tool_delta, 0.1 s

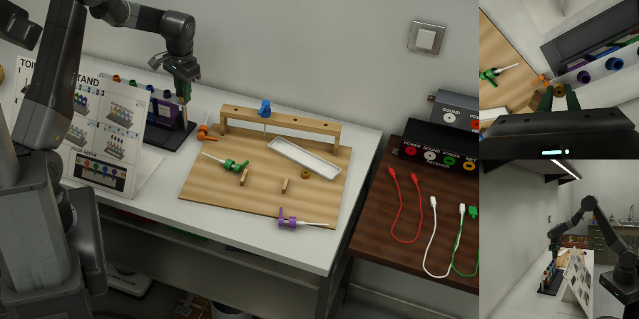R -154 1107 1490, 0 100 0, -70 0 72, 24. Base. Camera 2095, 1 67 74, 100 -1 0

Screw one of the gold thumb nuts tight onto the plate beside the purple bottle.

R501499500500500500496 B500500500
